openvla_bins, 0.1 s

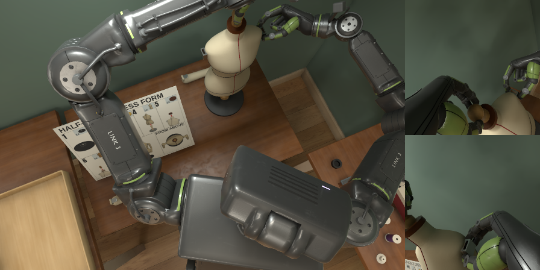R 177 -299 799, -86 43 26, -38 -90 24, 19, tips 15 29 125, 24 63 125, 7 63 125, -10 43 56, -22 42 51. L 86 -296 666, 1 26 97, -11 96 -25, 24, tips 15 -27 124, 24 -66 125, 6 -66 125, -9 -40 61, -21 -40 55. Base. Camera 1109, -1 -26 -97

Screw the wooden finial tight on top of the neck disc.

128 128 128 128 128 128 12 128 128 128 128 128 128 128 128 128 128 128 128 128 128 128 128 128 128 128 137 164 25 128 128 128 128 128 128 128 128 128 128 128 128 128 128 127 128 128 128
